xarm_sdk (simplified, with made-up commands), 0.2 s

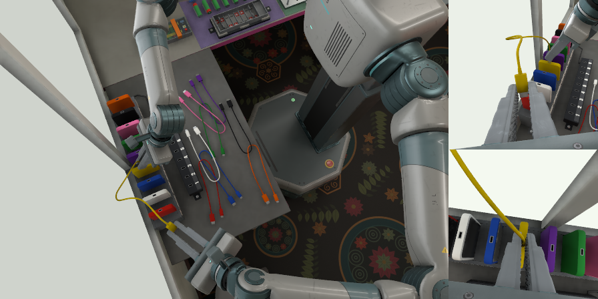R 725 39 204, 48 0 -88, -1 -100 0, 7. L 690 286 358, 40 -72 -56, -87 -49 0, 16. Base. Camera 609 388 1226, -12 -27 -96, -91 42 0
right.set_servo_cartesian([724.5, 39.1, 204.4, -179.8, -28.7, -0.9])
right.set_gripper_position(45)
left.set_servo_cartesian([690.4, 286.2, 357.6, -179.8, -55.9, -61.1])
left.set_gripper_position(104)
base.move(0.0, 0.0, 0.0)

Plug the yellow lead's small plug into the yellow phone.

right.set_servo_cartesian([724.8, 38.0, 190.5, -180.0, -27.7, -0.8])
right.set_gripper_position(0)
left.set_servo_cartesian([691.8, 286.4, 356.3, -180.0, -55.8, -61.0])
left.set_gripper_position(0)
base.move(0.0, 0.1, 0.0)
